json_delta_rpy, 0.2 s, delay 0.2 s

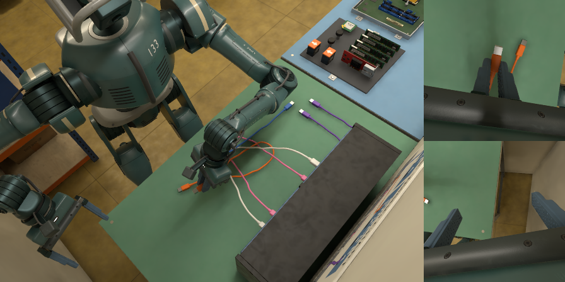R 372 -328 1032, 47 22 -85, 44 -90 0, 110. L 403 -23 948, -2 -34 -94, -100 8 0, 13. Base. Camera 737 -155 1807, -43 23 -87, 60 79 -9

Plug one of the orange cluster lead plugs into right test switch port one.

{"left": {"position": {"x": 7.7, "y": 8.7, "z": 14.1}, "rotation": {"roll": 0.0, "pitch": 0.0, "yaw": 8.1}, "grip": 0.00}}
